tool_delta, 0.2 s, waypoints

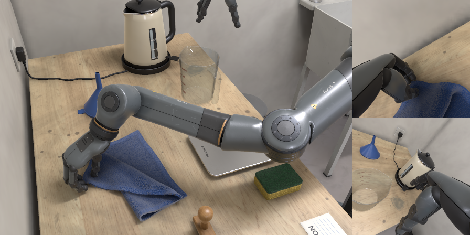R 128 441 994, 0 100 0, -91 0 42, 96, tips 17 -13 122, 29 106 124, 6 107 125, -18 107 121. L -219 640 550, 1 100 1, 84 -1 54, 18, tips 16 -28 124, 25 -63 124, 6 -63 125, -14 -62 121. Camera 657, 0 64 77, 100 0 0

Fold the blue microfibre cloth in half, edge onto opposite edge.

R501501500500500500500 L499499504500500500482t503479493i499511496m500507497r501506500
